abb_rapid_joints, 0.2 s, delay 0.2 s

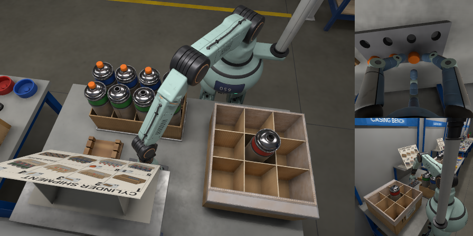R joints 31 70 67 15 31 -94, 566 -326 51, 18 1 -98, 63 77 12, 40, tips 0 -28 147, 24 14 147, -25 14 147. Torso joints 322. Base. Camera 792 -156 1083, -47 -7 -88, -16 99 0
MoveAbsJ [31.4,70.0,67.4,15.0,31.3,-93.8], vmax, fine, tool0;
g_MoveTo 40.0;
Set_thumb [0.0,-27.6,146.6];
Set_index [24.1,14.2,146.7];
Set_middle [-24.6,14.2,146.7];
Set_torso [322.3];
Set_base [0.0,0.0,0.0];

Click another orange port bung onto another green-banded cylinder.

MoveAbsJ [31.2,72.1,65.5,15.1,30.8,-93.7], vmax, fine, tool0;
g_MoveTo 40.1;
Set_thumb [0.0,-27.7,146.6];
Set_index [24.6,14.1,146.6];
Set_middle [-24.7,14.3,146.6];
